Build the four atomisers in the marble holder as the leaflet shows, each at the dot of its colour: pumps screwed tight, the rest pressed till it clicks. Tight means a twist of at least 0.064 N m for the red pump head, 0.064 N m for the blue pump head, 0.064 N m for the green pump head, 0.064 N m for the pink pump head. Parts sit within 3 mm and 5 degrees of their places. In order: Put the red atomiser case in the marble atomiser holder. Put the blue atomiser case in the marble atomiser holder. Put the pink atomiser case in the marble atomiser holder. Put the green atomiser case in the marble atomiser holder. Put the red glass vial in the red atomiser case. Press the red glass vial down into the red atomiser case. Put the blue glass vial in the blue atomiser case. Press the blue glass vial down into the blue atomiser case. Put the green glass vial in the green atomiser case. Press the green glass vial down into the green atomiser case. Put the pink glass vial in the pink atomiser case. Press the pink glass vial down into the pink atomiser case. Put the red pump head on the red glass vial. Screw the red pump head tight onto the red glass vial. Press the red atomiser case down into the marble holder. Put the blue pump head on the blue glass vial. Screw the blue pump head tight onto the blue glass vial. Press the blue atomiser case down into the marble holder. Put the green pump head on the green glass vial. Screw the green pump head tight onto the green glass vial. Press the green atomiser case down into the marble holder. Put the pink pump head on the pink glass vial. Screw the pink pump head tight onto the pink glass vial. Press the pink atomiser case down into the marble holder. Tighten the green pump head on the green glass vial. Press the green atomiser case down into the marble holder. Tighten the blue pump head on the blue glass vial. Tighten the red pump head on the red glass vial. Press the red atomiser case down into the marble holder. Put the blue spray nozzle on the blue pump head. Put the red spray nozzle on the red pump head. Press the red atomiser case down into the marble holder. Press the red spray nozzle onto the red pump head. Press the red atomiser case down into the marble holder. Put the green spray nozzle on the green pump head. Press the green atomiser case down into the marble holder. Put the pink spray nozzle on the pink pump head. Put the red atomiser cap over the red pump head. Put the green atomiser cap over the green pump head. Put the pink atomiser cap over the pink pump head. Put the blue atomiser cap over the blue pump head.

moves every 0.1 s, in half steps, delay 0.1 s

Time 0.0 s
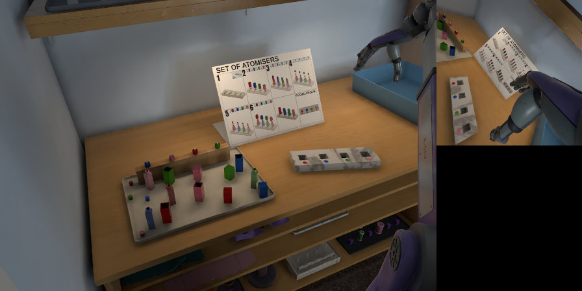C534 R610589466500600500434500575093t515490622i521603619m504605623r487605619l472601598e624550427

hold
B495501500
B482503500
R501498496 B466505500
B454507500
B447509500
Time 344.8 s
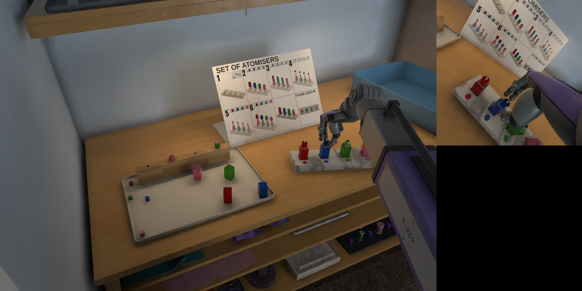C534 R581641458501600500477500597027t514526622i524569623m506569623r491532578l482532570e589594407

hold
hold
R501498498500500500500
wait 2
Rt501503500i500496500m500496500
Rt501505500i500494500m500494500
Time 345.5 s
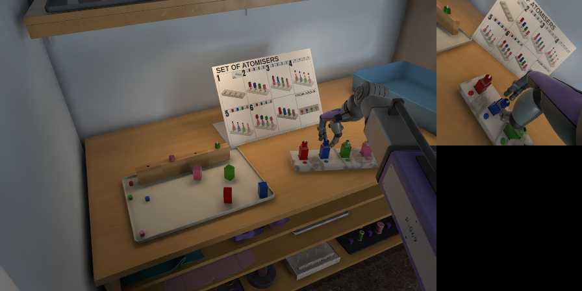C534 R581641457500600500464500593027t514526622i524569623m506569623r491532578l482532570e592594408

Ri500494500m500494500
Rt500504500i500494499m500494500
Rt500504500i500495499m500494500
Rt500504500i500496499m500495500
Rt500500499i500502501m500499500
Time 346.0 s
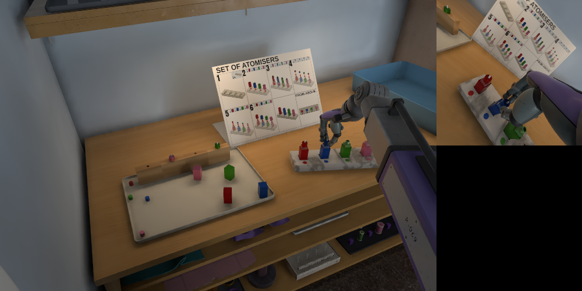C534 R581641457500600500464500593015t515532622i524561623m506561623r491532578l482532570e592594408

Rt501510496i499498499m500495497r500499498l501500499
Rt502521491i498492498m499490494r501499496l502499496
Rt502523491i498489497m499488494
Rt501516494i498492498m500491496r500499496l502499496
Rt501515494i498489497r500499496l502499496
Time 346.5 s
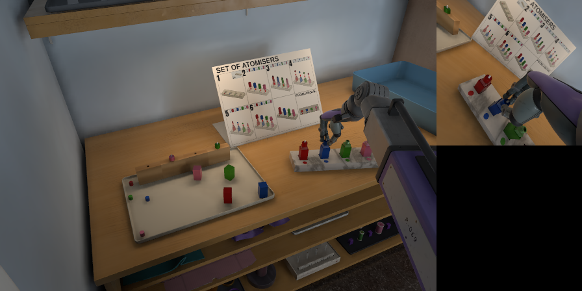C534 R581641457500600500464500593008t516536621i524561623m505557622r492531576l483531567e592594408

Rr500499496
Rr500499496l501499496
Rr500499496
hold
R500500500500502500500r500499496l500500498
R500500500500508500500
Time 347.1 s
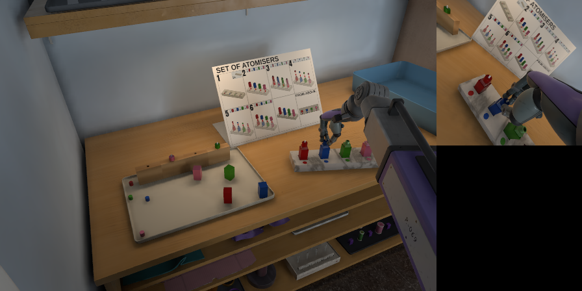C534 R581641457500600500464500593008t516536621i524561623m506557622r492529570l484530561e592594408

R499498498500516500500r500499496l500501499
R499498498500524500500r500500496l500501499
R501498498500532500500
R500500500500536500500r500500497l500501499
R500498500501540498500
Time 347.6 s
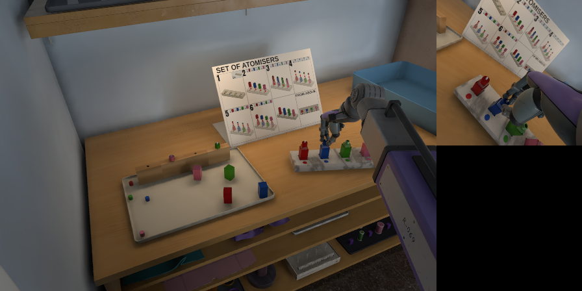C534 R581641457500600500478500598008t516536621i525561623m506557622r492529566l483530558e589594406

R498498499501540498500t502518493i497488497m499490496r500500497
R501498498500540500500t504521491m499489495
R499500498500536500500t505519492m499489495
R501500498500530500500t506516494i498492498m500491496
R500500500501522498500
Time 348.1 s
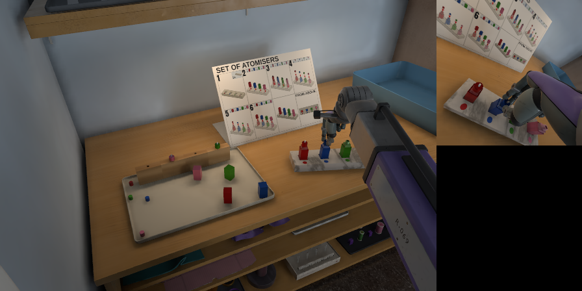C534 R581641457500600500508500600008t512536621i524559622m506558623r492529564l483531557e581594405

R500498500500516500500t507519492i498491497m499489495
Rt508521490i498490497m499488494
Rt509523490i497489497
Rt509524488i497488496m500487493
Rt509524489i497487496
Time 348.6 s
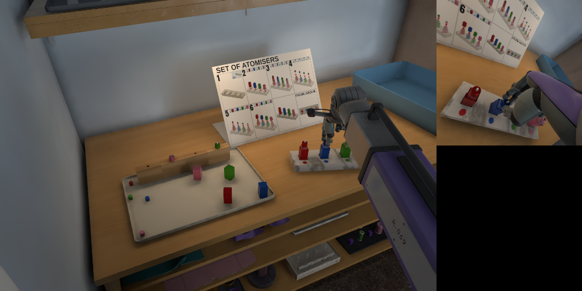C534 R580641458500600500522500598008t512536621i524559622m506558623r492529564l483531557e579594405

Rm499488494
Rt505514494i497486496m499499500l501500500
Rt504515494m499499500
Rt502507497i499493498r500500499
R501500498t500500499i501500500m501501500r500500501l500500501
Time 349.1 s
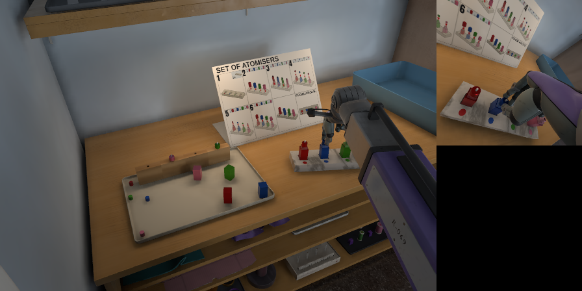C534 R581641458500600500522500598005t515537620i524563623m506551620r492528564l483531556e579594405

Rt500499500m501502500r500500501
Ri499500500r499500500
Rt500499500i499500500m501502500r500500499
Rt500498500i499501500m501503501
Rt500494500i500505500m501510501r500500502l500500502
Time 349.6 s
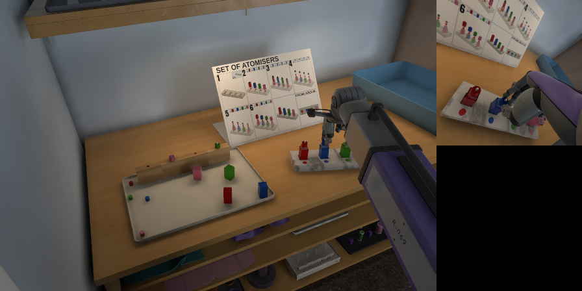C534 R581641457500600500522500598009t515535621i524565623m507553619r492528565l483531557e579594405

Rt500491501i500508500m500516503r499501506
Rt500488501i500510500m499517502l500500508
Ri499506500l500500508
Ri499502500m499506501r500502507l500501509
Rr500502507l500501505
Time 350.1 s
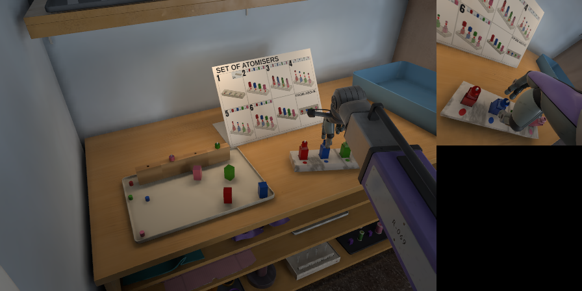C534 R581641457500600500522500598036t515523622i524575623m507572622r492530572l482531564e579594405

Rr500501503l500502504
Rr500501502l500501502
R500502500500492500500l500501502
R500506500500482500500
R500512500501472498500l500500502
